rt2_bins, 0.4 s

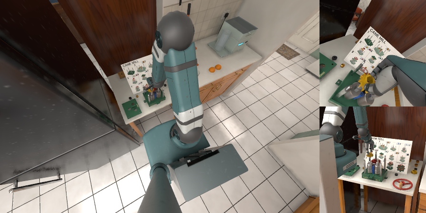R 506 41 221, 3 3 -100, 100 1 3, 14, tips 15 26 124, 16 65 125, 6 45 63. Base. Camera -1 151 929, 41 -15 -90, -35 -94 0

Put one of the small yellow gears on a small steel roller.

0 127 129 124 128 128 128 255 128 128 128 128 128 128 128 128 128 128 128 128
